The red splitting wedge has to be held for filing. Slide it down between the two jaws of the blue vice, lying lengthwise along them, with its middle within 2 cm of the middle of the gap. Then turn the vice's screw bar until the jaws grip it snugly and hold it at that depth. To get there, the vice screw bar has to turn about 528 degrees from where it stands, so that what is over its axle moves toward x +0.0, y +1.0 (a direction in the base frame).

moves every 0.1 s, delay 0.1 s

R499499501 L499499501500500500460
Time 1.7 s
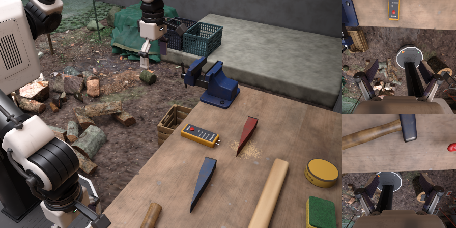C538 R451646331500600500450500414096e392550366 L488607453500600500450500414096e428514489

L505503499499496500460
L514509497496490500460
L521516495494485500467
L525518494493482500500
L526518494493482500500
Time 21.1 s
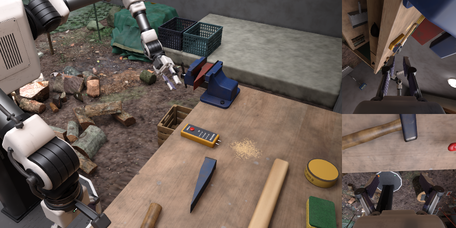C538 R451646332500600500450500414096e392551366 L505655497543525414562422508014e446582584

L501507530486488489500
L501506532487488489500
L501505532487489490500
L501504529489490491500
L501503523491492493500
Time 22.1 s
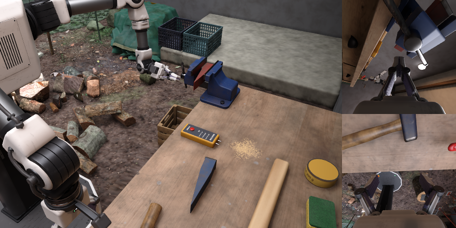C538 R451646332500600500450500414096e392551366 L507660518567487427535418546000e457591572

hold
L500497501
L505489506497498497500
L510480513495495495500
L512476519494493494500
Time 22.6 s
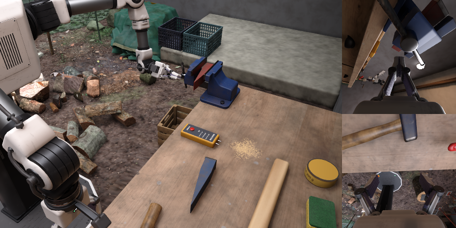C538 R451646332500600500450500414096e392551366 L509658520568484428532419549000e457591572

L513477523494491495500
L515484528495488497500
L519490534496486499500
L521504537499485502500
L520518536502486506500
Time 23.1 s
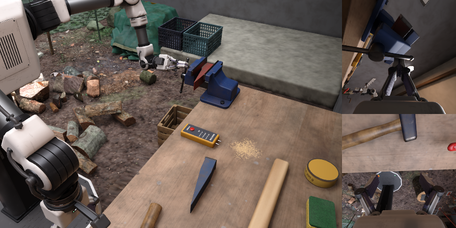C538 R451646331500600500450500414096e392550366 L517651533579475443518422560000e452590578

L516532528505488510500
L511541519507492513500
L503546504509498514500
L494545491510503514500
L486536477509509512500
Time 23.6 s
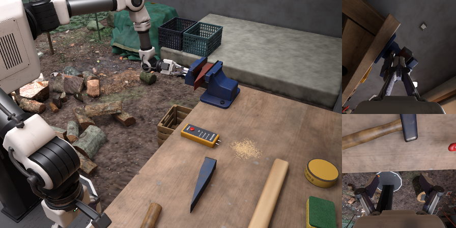C538 R451646332500600500450500414096e392551366 L523669542588496452526420554000e457594572

L480527467507513509500
L476512460503516504500
L475497457500517499500
L477479461496515494500
R498499500 L481466468493512491500
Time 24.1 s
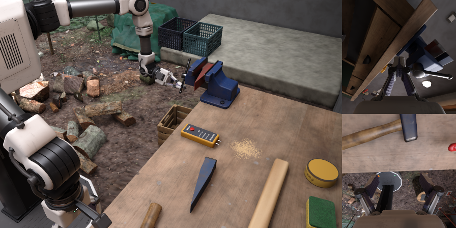C538 R451646332500600500450500414096e392551365 L514677526575507434543419540000e462595565

L487455479490508489500
L494449491489503487500
L503451507489497487500
L511458520490492489500
R499499500 L518469532492488493500
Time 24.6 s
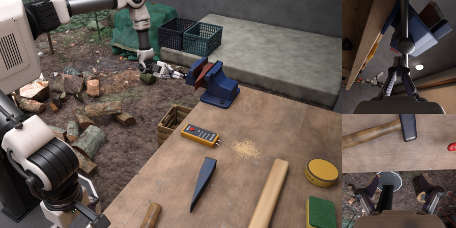C538 R451646331500600500450500414096e392550365 L511657520570482431530419551000e458590571

L522482539495485496500
L524499542498484501500
L522515539501485505500
L518530531504487510500
L512540521507491512500
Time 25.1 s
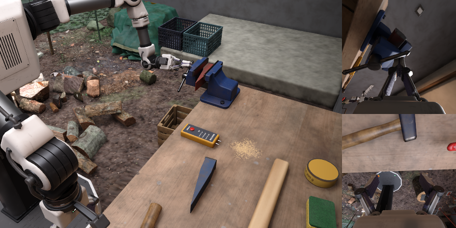C538 R451646331500600500450500414096e392551366 L522655538584479450516422560000e454591576

L504546507509497514500
L496546493510502514500
R498500500 L488539479509508512500
L481529468507512510500
L476515461504516505500
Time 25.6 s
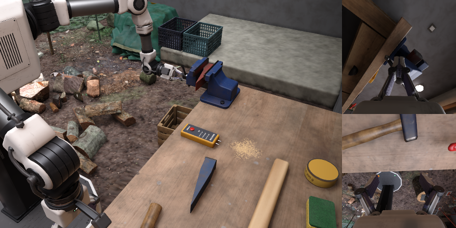C538 R451646332500600500450500414096e392551366 L522675537585504447534419548000e461595567

R499499499 L475500458500517500500
L476483460497516495500
L480470466494513492500
R497499500 L485465476493509491500
L490466486493505491500
